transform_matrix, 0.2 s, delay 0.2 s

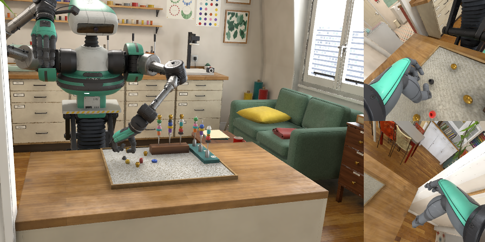R 575 -176 424, 0 0 -100, 100 0 0, 96, tips 15 -12 123, 21 106 124, 4 106 125, -13 107 122, -28 104 102. L 474 90 40, -16 7 -98, 40 92 0, 15, tips 17 -25 106, 17 -68 108, 6 -43 74, -10 -40 66, -21 -39 59. Base. Camera 1923 -144 563, -92 30 -25, 30 95 5
right matrix: 0.002 1.000 -0.001 0.575 1.000 -0.002 -0.003 -0.176 -0.003 -0.001 -1.000 0.424; gripper: 0.096; thumb: 0.015 -0.012 0.123; index: 0.021 0.106 0.124; middle: 0.004 0.106 0.125; ring: -0.013 0.107 0.122; little: -0.028 0.104 0.102
left matrix: -0.902 0.398 -0.165 0.474 0.392 0.917 0.068 0.090 0.178 -0.003 -0.984 0.040; gripper: 0.015; thumb: 0.017 -0.025 0.106; index: 0.017 -0.068 0.108; middle: 0.006 -0.043 0.074; ring: -0.010 -0.040 0.066; little: -0.021 -0.039 0.059
base: 0.000 0.000 0.000

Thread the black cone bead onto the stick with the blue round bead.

right matrix: 0.002 1.000 -0.003 0.575 1.000 -0.002 -0.002 -0.176 -0.002 -0.003 -1.000 0.424
left matrix: -0.903 0.398 -0.163 0.468 0.392 0.917 0.068 0.094 0.177 -0.003 -0.984 0.026; thumb: 0.017 -0.026 0.106
